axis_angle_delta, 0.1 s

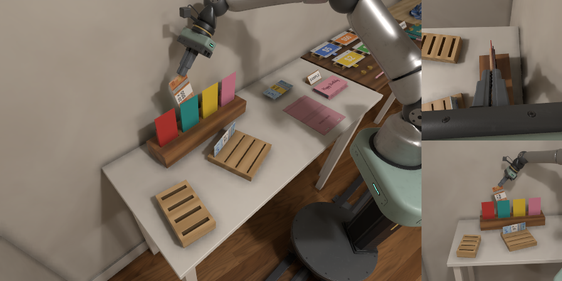R 712 -182 306, 49 48 -73, 70 -71 0, 2. Base. Camera 635 512 726, -1 -69 -73, -100 2 -1

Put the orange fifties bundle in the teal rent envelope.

position: -0.7 -0.8 -1.2; rotation: 0.72 -0.70 0.00 4.9; gripper: 0.0
base: 0.0 0.0 0.0
